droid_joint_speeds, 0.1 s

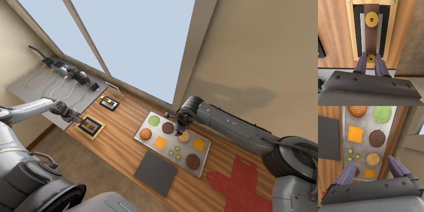R joints 88 7 -106 87 -69 -2 -120, 459 25 249, 3 7 -100, 94 34 5, 94. L joints -10 84 -41 61 -41 16 150, 190 748 95, 0 0 -100, -98 18 0, 26. Torso joints 713. Base. Camera 218 31 908, 42 23 -88, 47 -88 0

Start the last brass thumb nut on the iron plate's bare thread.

[0.00, 0.00, 0.00, 0.00, 0.00, 0.00, 0.00, 0.00, 0.05, -0.05, 0.00, -0.06, -0.04, -0.02, -0.06, 1.00, 0.000, 0.000, 0.000, 0.00]
